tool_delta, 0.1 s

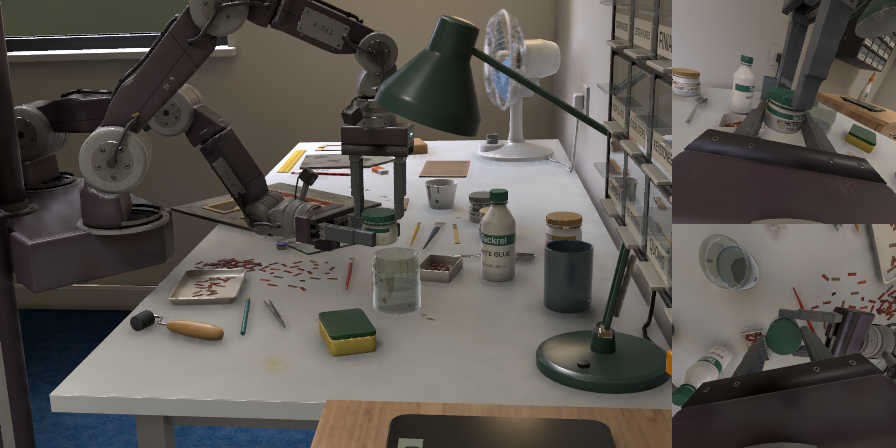R 58 378 1474, 0 100 2, -95 -1 32, 57. L 60 419 1475, 78 1 -62, -62 -1 -78, 58. Camera 501, -1 26 97, 100 4 0

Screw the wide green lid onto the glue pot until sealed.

R499499501500500505490 L502500500501501501490
